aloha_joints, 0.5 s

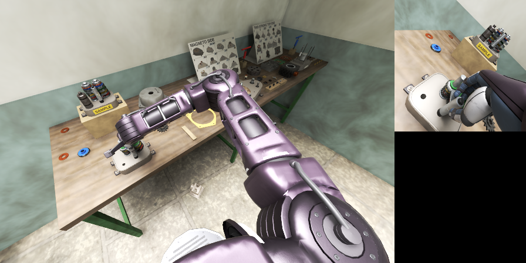R joints 93 21 -108 104 48 -60 83, 522 42 107, 2 4 -100, 96 28 3, 20, tips 12 22 104, 20 55 105, 5 56 105, -9 36 47, -19 35 43. Torso joints 664. Base. Head -29 49. Camera 120 -39 563, 58 -31 -75, -48 -88 0
[1.621, 0.362, -1.890, 1.808, 0.843, -1.053, 1.457, 0.25, 0.012, 0.022, 0.104, 0.020, 0.055, 0.105, 0.005, 0.056, 0.105, -0.009, 0.036, 0.047, -0.019, 0.035, 0.043, 0.664, 0.000, 0.000, 0.000, -0.497, 0.849]

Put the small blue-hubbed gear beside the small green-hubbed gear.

[1.649, 0.368, -1.874, 1.820, 0.879, -1.066, 1.440, 0.31, 0.012, 0.021, 0.104, 0.020, 0.058, 0.105, 0.005, 0.059, 0.105, -0.009, 0.033, 0.055, -0.018, 0.033, 0.049, 0.664, 0.000, 0.000, 0.000, -0.497, 0.849]
